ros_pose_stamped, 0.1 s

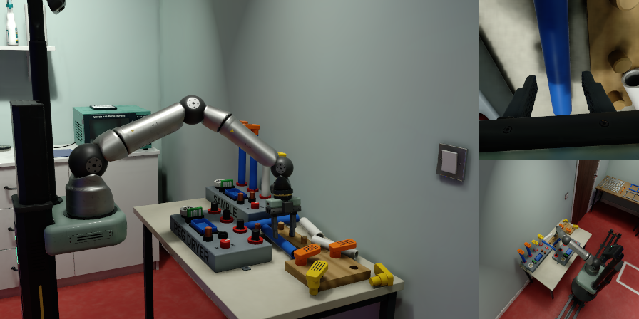R 629 -225 55, -2 -17 -99, 99 -12 0, 54. Base. Camera -244 -1531 662, 46 86 -22, 88 -47 2
pose: {position: {x: 0.6286, y: -0.2249, z: 0.0549}, orientation: {x: 0.745, y: 0.661, z: -0.064, w: 0.056}}
gripper: {position: 0.0538}
base: {forward: 0.0000, left: 0.0000, turn_left: 0.000}

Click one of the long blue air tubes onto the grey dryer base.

pose: {position: {x: 0.6279, y: -0.2296, z: 0.0272}, orientation: {x: 0.747, y: 0.660, z: -0.064, w: 0.057}}
